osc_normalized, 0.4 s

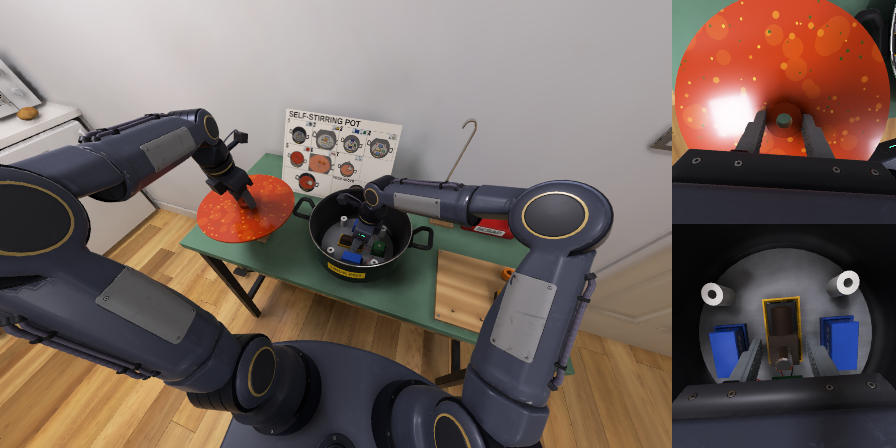R 474 51 26, 2 21 -98, 100 -9 0, 52. L 426 367 176, 16 -6 -98, -34 -94 1, 43. Base. Camera 48 19 610, 62 15 -77, 23 -97 0

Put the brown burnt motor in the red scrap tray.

[0.000, 0.005, 0.001, -0.001, 0.006, 0.000, 0.60, 0.000, 0.000, 0.000, 0.000, 0.000, 0.000, 0.43, 0.000, 0.000, 0.000]
